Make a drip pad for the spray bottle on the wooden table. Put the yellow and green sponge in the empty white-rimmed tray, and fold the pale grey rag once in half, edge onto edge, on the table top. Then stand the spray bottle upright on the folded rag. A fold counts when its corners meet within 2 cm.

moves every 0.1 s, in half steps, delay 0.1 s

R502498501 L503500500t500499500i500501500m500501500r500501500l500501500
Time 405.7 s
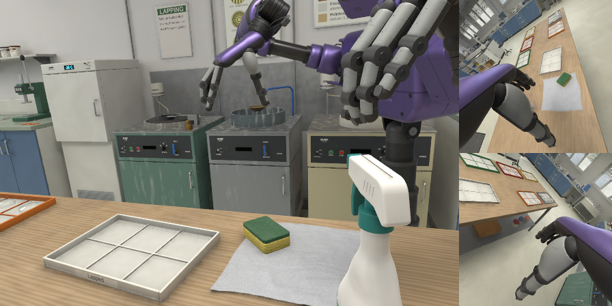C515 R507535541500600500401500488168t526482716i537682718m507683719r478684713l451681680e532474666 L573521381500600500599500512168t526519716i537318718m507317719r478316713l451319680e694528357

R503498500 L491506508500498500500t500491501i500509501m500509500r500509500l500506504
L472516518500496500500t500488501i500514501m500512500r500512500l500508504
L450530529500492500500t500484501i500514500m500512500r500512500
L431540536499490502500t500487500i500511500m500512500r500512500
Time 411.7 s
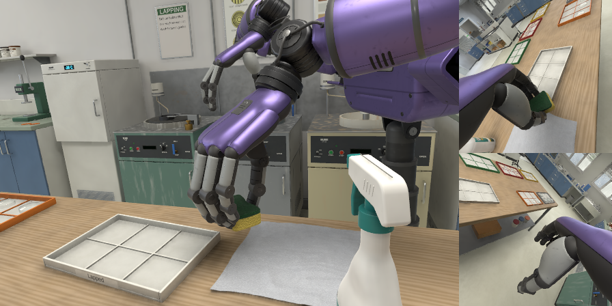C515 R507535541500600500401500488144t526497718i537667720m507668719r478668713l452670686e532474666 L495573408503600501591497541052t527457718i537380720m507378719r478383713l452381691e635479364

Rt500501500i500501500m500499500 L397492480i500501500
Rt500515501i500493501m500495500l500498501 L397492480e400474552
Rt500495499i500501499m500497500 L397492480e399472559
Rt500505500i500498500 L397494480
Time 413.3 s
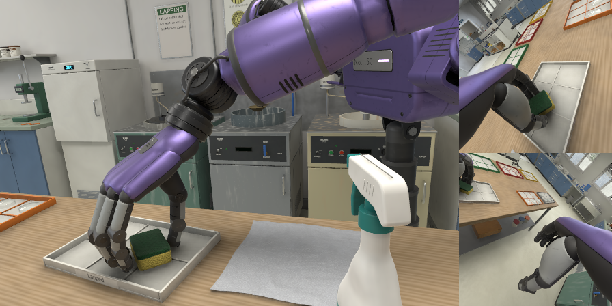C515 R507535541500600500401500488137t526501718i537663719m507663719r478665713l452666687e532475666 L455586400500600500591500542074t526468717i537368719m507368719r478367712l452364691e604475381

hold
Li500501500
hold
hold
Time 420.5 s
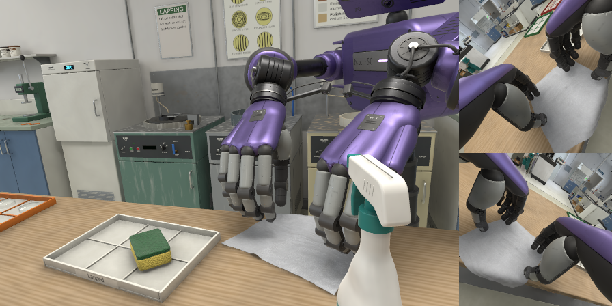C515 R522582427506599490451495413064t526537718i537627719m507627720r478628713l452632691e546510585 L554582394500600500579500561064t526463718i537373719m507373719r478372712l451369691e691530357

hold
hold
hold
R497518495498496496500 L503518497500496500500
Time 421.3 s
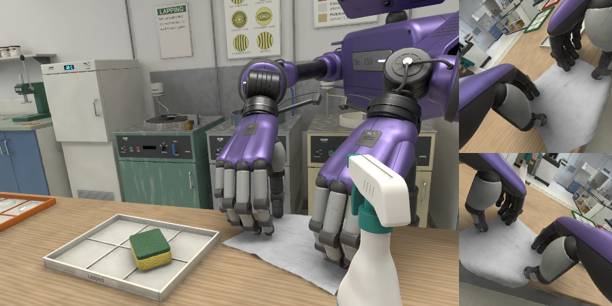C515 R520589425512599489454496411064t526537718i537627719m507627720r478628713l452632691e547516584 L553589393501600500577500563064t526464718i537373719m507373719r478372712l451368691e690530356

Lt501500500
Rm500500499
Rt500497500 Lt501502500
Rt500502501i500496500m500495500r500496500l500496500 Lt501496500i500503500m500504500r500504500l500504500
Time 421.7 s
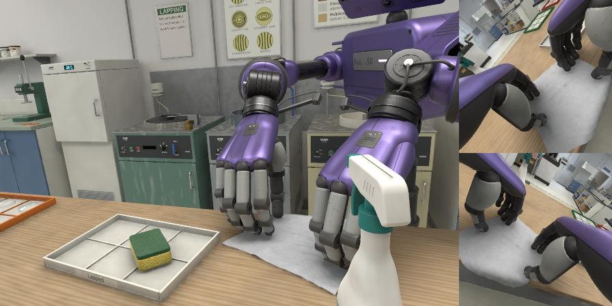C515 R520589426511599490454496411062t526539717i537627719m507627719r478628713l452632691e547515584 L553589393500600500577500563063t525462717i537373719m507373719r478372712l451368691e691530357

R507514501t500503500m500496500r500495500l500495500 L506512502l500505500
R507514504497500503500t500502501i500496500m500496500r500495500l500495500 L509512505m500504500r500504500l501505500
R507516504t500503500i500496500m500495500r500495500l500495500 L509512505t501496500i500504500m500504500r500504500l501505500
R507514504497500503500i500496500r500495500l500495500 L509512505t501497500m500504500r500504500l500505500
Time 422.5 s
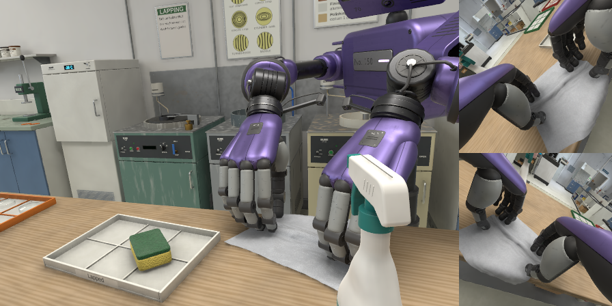C515 R522589427508599490454495412044t526547717i537617719m507616719r478616713l452620691e546514585 L555589394499600500577501563049t525455717i536375719m507383719r478382712l452380691e692532357

R508514506499500502500t500501501i500496500m500495500r500495500l500495500 L511512506t501499501i500505500m500504500r500504500l500505500
R508514506t500501501i500496500r500495500l500495500 L511514506t501498501i500505500m500504500r500504500l500505500
R508514506t500500501i500496500m500496500r500495500l500495500 L513514506m500504500r500504500l500505500
R508514506499498502500t500501501i500496500m500495500r500495500l500495500 L512514507t501498501i500506500m500504501r500504500l500505500
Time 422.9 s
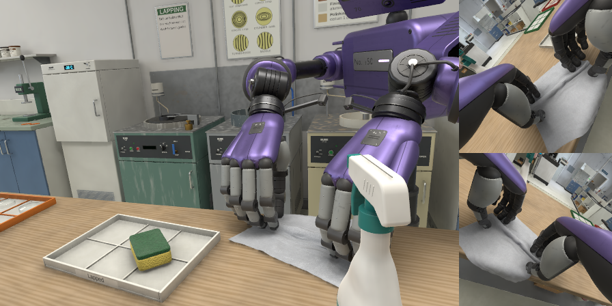C515 R522589429508599491453495412033t526553717i536612719m507611719r478610713l452614691e545513587 L556589395499600500577501563039t525449717i537379720m507388719r478387712l452386691e692533357

R508512506t500500501i500496500r500495500l500495500 L511514506t501499501i500506500m500504501r500504500l500505500
R506512508500500503500t500500501i500495500m500495500r500495500l500495500 L511514506t501499501i500506500m500505500r500504500l500506500
R506512508t500500501i500495500m500495500r500495500l500495500 L512514507t501498501i500507500m500506500r500504500l500506500
R506512508t500500501i500495500r500495500l500495500 L512514507t501498501i500508500m500506500r500504500l500506500
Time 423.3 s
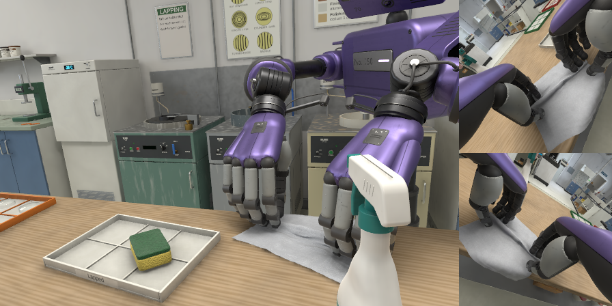C515 R523589430506599491454495411022t527558716i536607719m507606719r478604713l452607691e544513588 L557589396499600499577501563029t525443717i537383720m507393719r478392712l452393691e693534358

R506512508502500501500t500500501i500495500m500496500r500495500l500495500 L512514507t501498501i500508499m500505500r500504500l500506500
R506512508t500500501i500495500m500496500r500495500l500495500 L512514507t501498501i500509499m500506500r500504500l500506500
R508512509502500501500t499500501i500495500m500496500r500495500l500495500 L512514507t501498501i500508499m500506500r500504500l500506500
R508512509t499500501i500495500m500496500r500495500l500495500 L511514506t501499501i500506500m500506500r500504500l500506500
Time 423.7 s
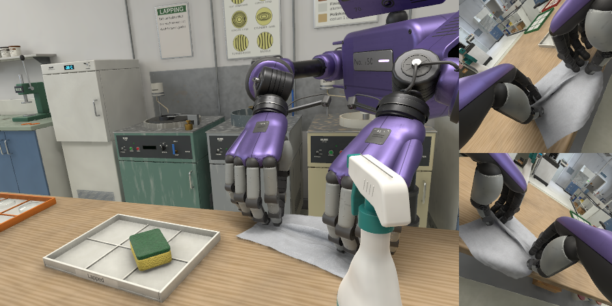C515 R524589431505599491454494411012t527563716i536600719m507602719r478597713l452601691e544512590 L559589397499600500577501563014t526436717i537391720m507401720r478397712l451401691e694535358

Rt499500501i500495500m500496500r500495500l500495500 L509514505t501498501i500506500m500506500r500504500l500506500
Rt499499502i500495500m500496500r500495500l500495500 Lt501498501i500507500m500506500r500504500
Rt500500501i500494500m499495500r500495500l500495500 Lt501497500i500508499m500506499r500504500
Rt500501501i500494500l500496500 Lt501496500i499508499m500505499r500504500
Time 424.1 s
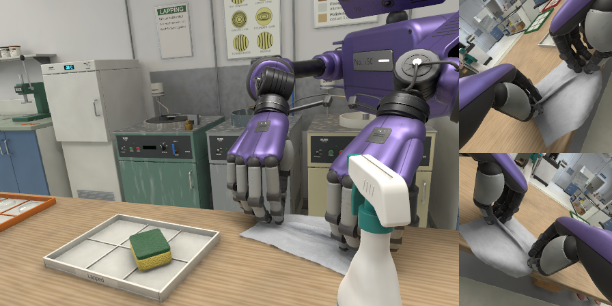C515 R524589432504600491454494411003t527567717i536594720m508598719r478591713l452595691e543512591 L559589398499600499577501563003t525432718i537396720m507409720r478402712l451408691e694535358

Rt500502501i500494500m500495500 L506514499t501496500i499507499r500504500
Rt500503501m500495500 Li499506499m500502500r500504500
Rt500504500i500496499m500495500 Lt501495500i500506500r500504500
R502512501t500505500i500497499m500495500 L504512498500498500500t501500500i500505500m500501500r500504500
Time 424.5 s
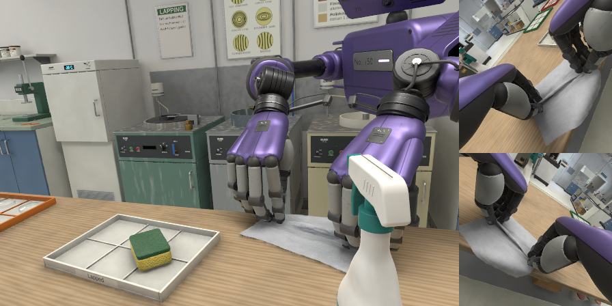C515 R524589432505600491454495411000t526569718i537590720m507592719r478588713l452591691e543512590 L560589398500600500578500563000t525429718i537405720m507411720r478408713l451408691e694535358

R502502501t500506500m500495500 L504502498i500506500r500504500
R502488501 L504490498i500507499r500503500
R502476501t500506498i500495498m500498499 L503476500t502486496i499507497m500504498
R504468501t502521492i499487495m501495497 L504466501t503471490i499513494m500507496
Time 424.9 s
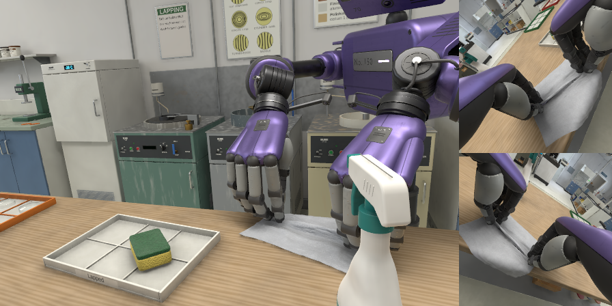C515 R524588432505600492454495411000t526571719i537590721m507588720r478588713l452591691e543512591 L560588398500600500577500564000t526432718i537409720m507411720r478411713l451408691e694535358

R504476501t504535486i498480492m501492496e504496495 L504476501t505459483i498520491m501510495
Rt505540483i497477490m501490495e504504495
Rt505538484
Rt501498500i499498499m500504500r500503500l500502500
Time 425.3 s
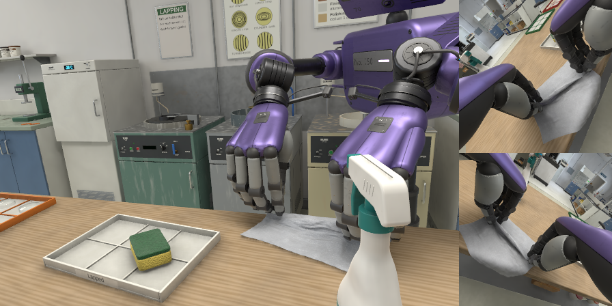C515 R524584432505600492454495411000t525575717i537590720m507587719r478588713l452591691e543508591 L560584398500600500577500564000t526428718i537406720m507411719r478412713l451408691e693534358

Ri500500499m500505501r500504500l500504500
Rr500503500
R504500501t502514496i499493497m500498499
R504498501t503522492i498488495m500495497
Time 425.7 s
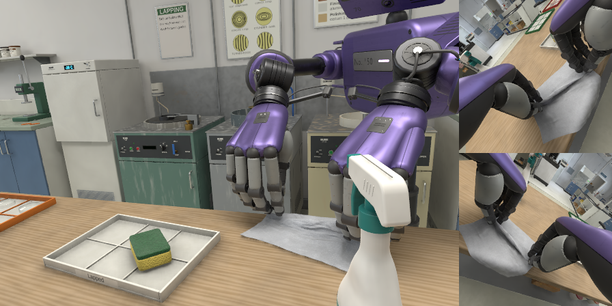C515 R524584432505600492454495411000t525572717i537592720m507591719r478592713l452595691e543508591 L560584398500600500577500564000t526428718i537406720m507411719r478412713l451408691e693534358

Rt502515495i499491496m500496498
Rt502505498i500496498m500499499
Rt502501499i500497499m500500501
Rt501499500i500498500
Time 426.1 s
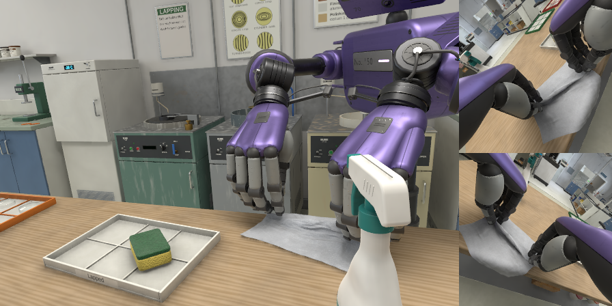C515 R524584432505600492454495411000t525575717i537593720m507590719r478592713l452595691e543508591 L560584398500600500577500564000t526428718i537406720m507411719r478412713l451408691e693534358

hold
R504496501t501499500i500500499m500501500r500501500l500501500
R504488501t501492500i500508501m500508500r500508500l500508500
R506484499502500501500t501483500i500512500m500507497r500512499l498515500
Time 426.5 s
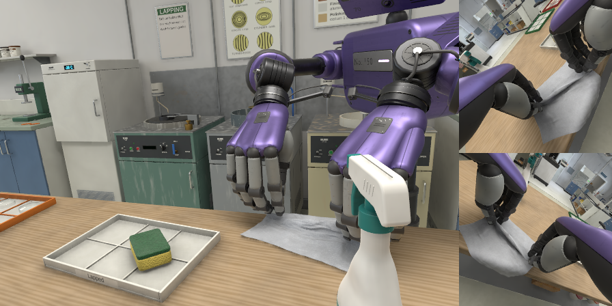C515 R524583432505600491454495411000t525571717i537594720m507592719r478594713l452597691e543508591 L560584398500600500577500564000t526428718i537406720m507411719r478412713l451408691e693534358

R510484498500498503500t501481501i500519501m500516500r500512499l498516500
R514490493502496504500i500512500m500514501r500512500l501511500
R514494493i500506500
R516496493503496503500t500499500i500500499
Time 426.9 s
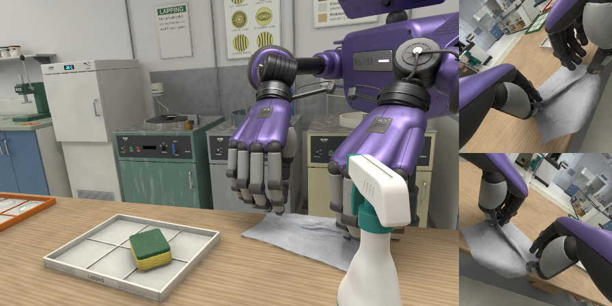C515 R526581431503600492456495410030t526553718i537611720m507608719r478608712l451613691e544507590 L560584398500600500577500564000t526428718i537406720m507411719r478412713l451408691e693534358

R515498494502496504500l500501500
R511498496502498504500t500501500
Ri499500500
hold
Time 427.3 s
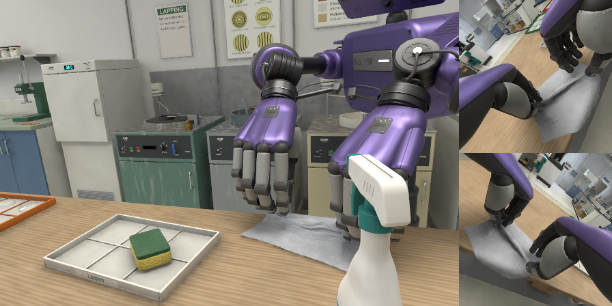C515 R528581430501600494458495409031t526553718i537610719m507610719r478611713l452614691e545506587 L560584398500600500577500564000t526428718i537406720m507411719r478412713l451408691e693534358

hold
R504510501t500497500i500503500m500503500r500503500l500503500
R506522499
R506530499r500503500
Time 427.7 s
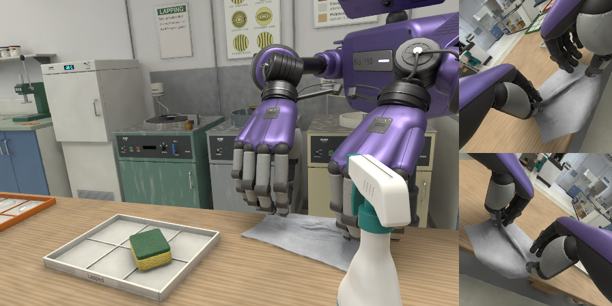C515 R528584430501600494458495409035t526552718i537612719m507612719r478613713l452617691e546507587 L560584398500600500577500564000t526428718i537406720m507411719r478412713l451408691e693534358

R502528501
R503526503
R503526503e503524497
R504516501
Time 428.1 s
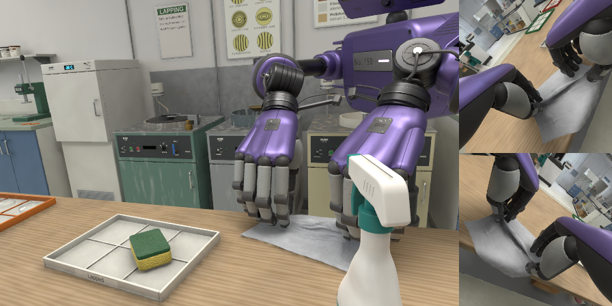C515 R528589430501600494458496409036t526551717i537613720m507613720r478614713l452617691e546510586 L560584398500600500577500564000t526428718i537406720m507411719r478412713l451408691e693534358

hold
hold
hold
hold
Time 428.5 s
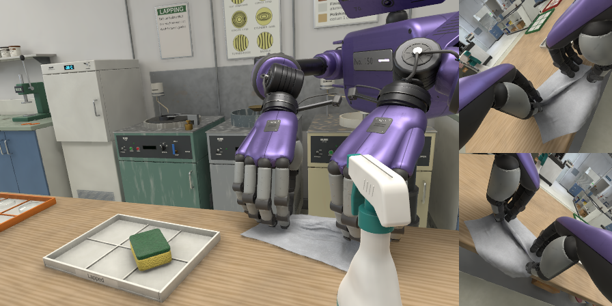C515 R528589430502600495458496409035t526552717i537613720m507613720r478614713l452617691e546510586 L560584398500600500577500564000t526428718i537406720m507411719r478412713l451408691e693534358

Rt501498501
Rt501497501i500501500m500502500r500501500l500502500
R501510498497500500500t501487501i500510500m500510500r500510500l500510500
R498510496496500499500t501479500i500515500m500515500r500515500l500515500
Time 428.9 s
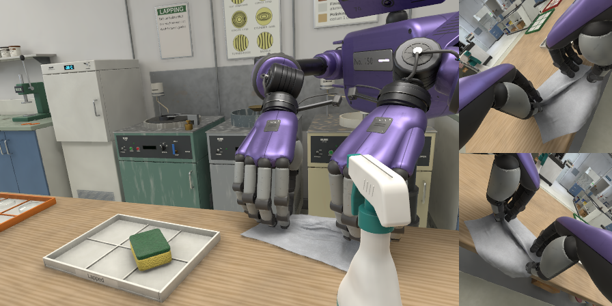C515 R528589430502600495458496409036t526551717i537614720m507614719r478615713l452619691e546510586 L560584398500600500577500564000t526428718i537406720m507411719r478412713l451408691e693534358

R498510496496500499500t501477500
R500510497496500499500t501478501i500506500r500506500
R500510497496500499500t500483501
R498506496497500497500t500496500
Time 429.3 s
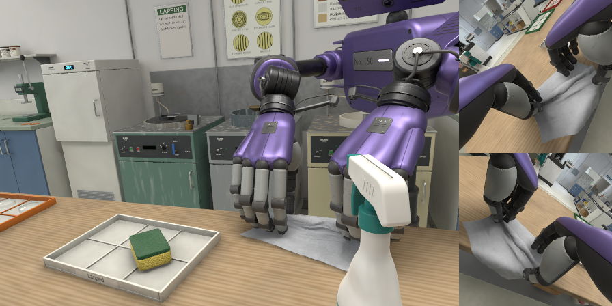C515 R527590428504600494458496409073t527528718i537628720m507626718r478629713l452632691e546511585 L560584398500600500577500564000t526428718i537406720m507411719r478412713l451408691e693534358

R498504496498500496500t500499500
R498504496498500496500t500511500i500496500m500501501r500493500l500493500
R498506496497500497500t500522498i500492498m500499500
R498506496497500497500t501534495i500487497m500497499
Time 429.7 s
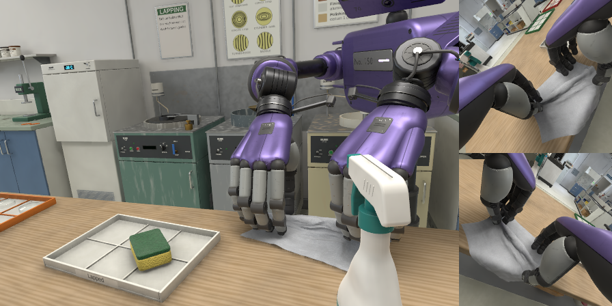C515 R527590427506600492458496409072t527527718i537626720m507624718r478625713l452629691e547513585 L560584398500600500577500564000t526428718i537406720m507411719r478412713l451408691e693534358

Rt501531495i500488498m500496500
Rt501523497i500495500m500497500r500499500l500498500
R499506494t501517498i500501501m500498501r500498500l500497500
Rt500514498i500504501r500496500l500496500
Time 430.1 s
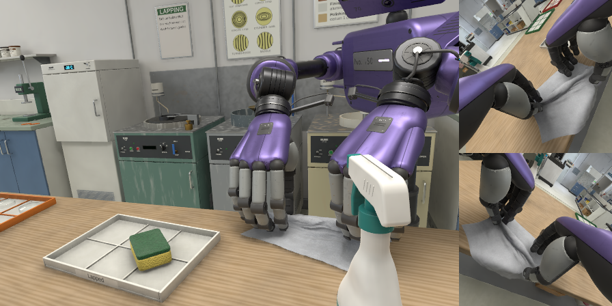C515 R527590427507599493458496409058t527534718i537614717m507621717r478622713l452625691e547513585 L560584398500600500577500564000t526428718i537406720m507411719r478412713l451408691e693534358

Rt500511499i500504501r500496500
Rt500510499i500503501m500500501l500498500
Rt500510499i500502501
Rt500509499i500502500m500501501l500499500
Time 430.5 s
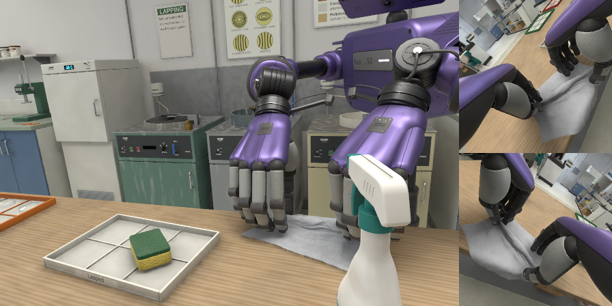C515 R527590427507599493458496409061t526532718i537618719m507619718r478618713l452621691e547513584 L560584398500600500577500564000t526428718i537406720m507411719r478412713l451408691e693534358

Rt500509499r500499500
Rt500508499i500501500
hold
R501506498m500502501
R503496503t500508499i500501500m500503501r500502500l500501500
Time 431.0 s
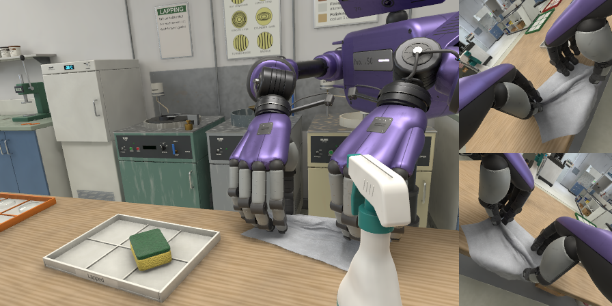C515 R527590427507599493458496409062t526532718i537620719m507619718r478617713l452621691e547513584 L560584398500600500577500564000t526428718i537406720m507411719r478412713l451408691e693534358

R506484505t500505500i500498501m500500502r500497500l500496500
R506478505i500491500m500491501r500496500l500495500
R505478507498500499500t501516498i500495499m500497499r500499500l500499500
R505488507501500498500t500505500i500497500m500498500r500498500l500498500
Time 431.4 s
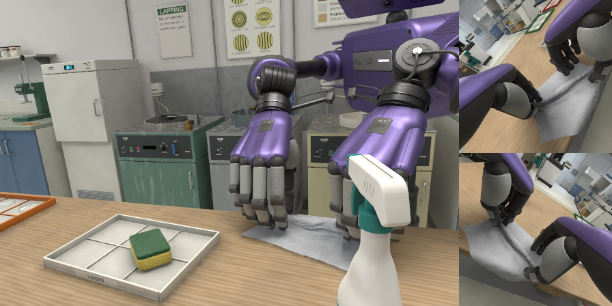C515 R527587427507599491458495410056t526536718i537618720m507618720r478615713l452618691e546512586 L560584398500600500577500564000t526428718i537406720m507411719r478412713l451408691e693534358

R503496505t500511500i500497500m500497500r500498500
R505498504t499508501i500497501m500496501
R505496504501500498500t500505500i500497500m500496500
R505496504t500505500i500499500m500498500
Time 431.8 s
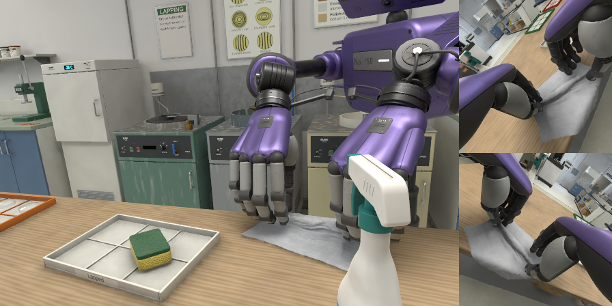C515 R527586428507599492458496410038t526548718i537612719m507613719r478612713l452616691e545512587 L560584398500600500577500564000t526428718i537406720m507411719r478412713l451408691e693534358

R505500504503500500500t501512497i500493498m500495499
R505506504t500502500i500499500m500499500
R503514503
R502518501
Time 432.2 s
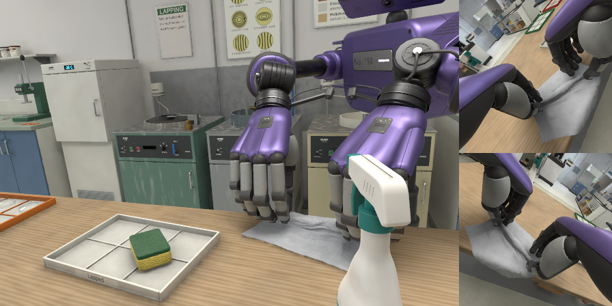C515 R528586429508599493457497410024t527558716i537607718m507609719r478612712l452616691e546512586 L560584398500600500577500564000t526428718i537406720m507411719r478412713l451408691e693534358

R502518501m500501500
Ri500501500
R503506503
hold
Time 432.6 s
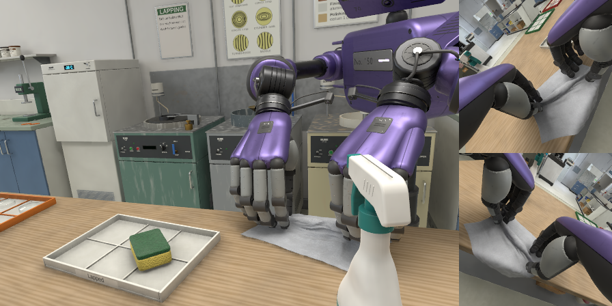C515 R528589429508599493458498410032t526553717i537611719m507610719r478612713l452616691e546513586 L560584398500600500577500564000t526428718i537406720m507411719r478412713l451408691e693534358

Rm500501501
L502498501
R491506505e502514494 L490498502
R475506508m500502501e501516498 L478498505
R465506510e501522498 L469498506
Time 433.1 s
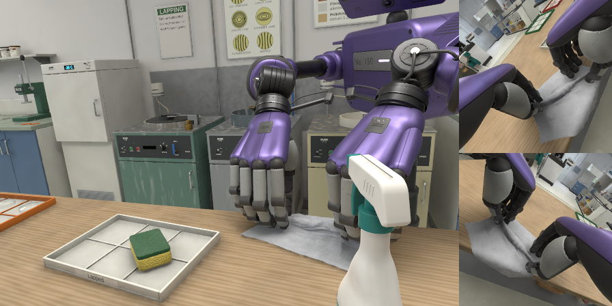C515 R527589429508600494458498409031t527553717i537611719m507610719r478612713l452616691e546513586 L558584398500600500577500564000t526428718i537406720m507411719r478412713l451408691e692533357

R463506511e503526497 L468496507
R465506510e503526500 L471496507
R465506510t498499501e504524495 L472496505
R465506510t497499501m499503502e505522494 L471498507
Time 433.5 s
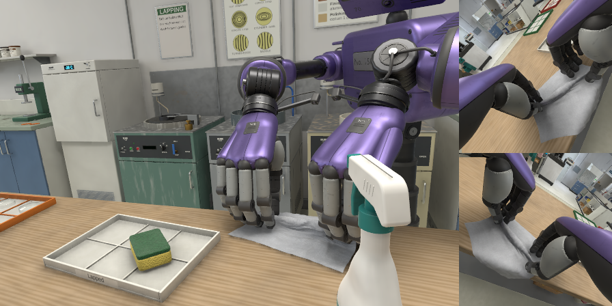C515 R519589431508599494458498409031t528553717i537611719m507610719r478612712l452616691e545514587 L551584400501600500577499564000t526428718i537406720m507411719r478412713l451408691e683520355

R463506511e506522492 L471498507
R465506510m499503502e506524492 L471498507
R468506510t497499500e506522492 L472496505
R480496509 L485496503
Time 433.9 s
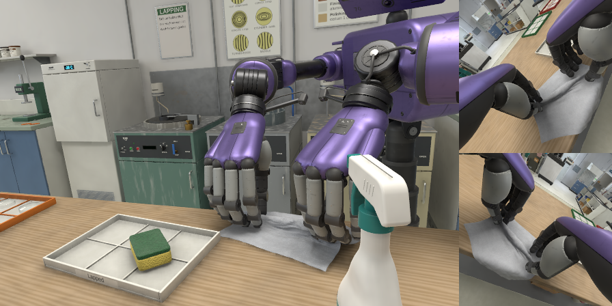C515 R512589432509599494458498409032t526553718i537611719m507611719r478612713l452616691e545515587 L544584402501600500577499564000t526428718i537406720m507411719r478412713l451408691e676508354

R492486506t498497499i500502500m500506501r500502500l500502500
R509480502502498504500t500497499i500503500m500506500r500503500
R517480501505498509500t501498500m501502499l500502500
R517488501507498511500t502499500m501499499
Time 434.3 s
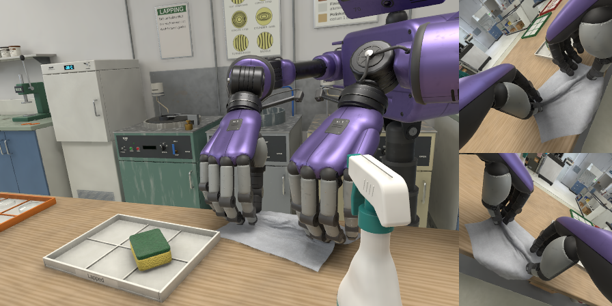C515 R510587433507600494458498409039t525550717i537613719m506616720r478614713l452618691e545514587 L542584402500600500577500564000t526428718i537406720m507411719r478412713l451408691e673505354

R516496503507498511500m500498499 L503498500
R512498502
R507496501m500499500
hold
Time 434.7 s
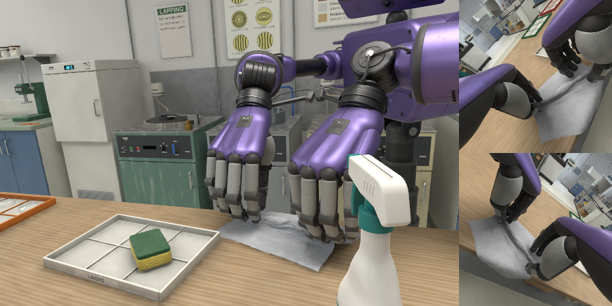C515 R512586433501600498459498409039t526550718i537614719m507615719r478615713l452618691e546510586 L542584402500600500577500564000t526428718i537406720m507411719r478412713l451408691e674506354

hold
hold
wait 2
L506498499
hold
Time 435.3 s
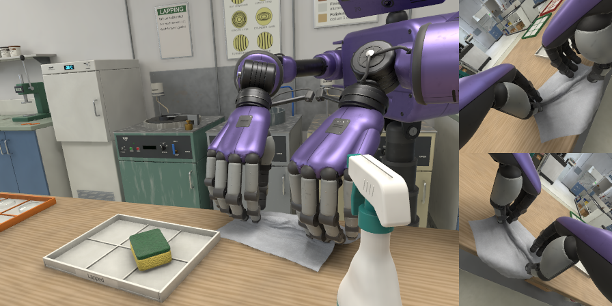C515 R512586433501600498459499409038t526550718i537614719m507614719r478615713l452618691e546510586 L542584402500600500577500564000t526428718i537406720m507411719r478412713l451408691e674506354

hold
L503496500
hold
R504500501t500498500i500502500m500502500r500502500l500502500
